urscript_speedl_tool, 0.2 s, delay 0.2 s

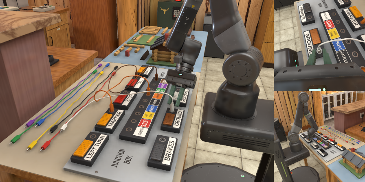R 141 469 801, -31 77 -56, -87 0 49, 21. Base. Camera 532, 0 46 89, 100 0 0

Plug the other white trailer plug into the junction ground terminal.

speedl(in_tool([0.135, 0.078, -0.135, 0.01, 0.05, 0.41]), a=5)
rq_move(207)
set_base([0.000, 0.000, 0.00])
